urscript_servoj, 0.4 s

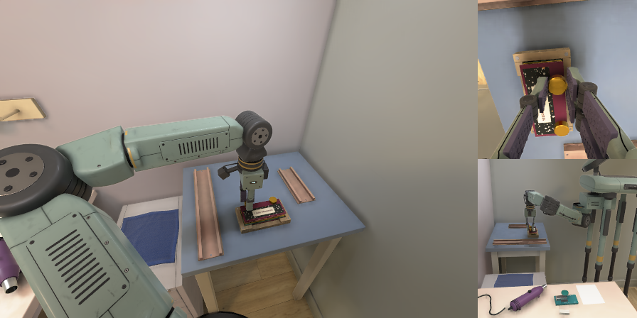R joints -47 112 78 123 65 87 -164, 581 -128 69, 0 0 -100, 100 -8 0, 23. Torso joints 555. Base. Camera 241 -20 499, 78 -18 -60, -23 -97 0
servoj([-0.8171, 1.9600, 1.3610, 2.1553, 1.1346, 1.5258, -2.8625])
rq_move(206)
set_torso([0.555])
set_base([0.000, 0.000, 0.0000])

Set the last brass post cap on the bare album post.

servoj([-0.8153, 1.9543, 1.3757, 2.1615, 1.1473, 1.5151, -2.8654])
rq_move(225)
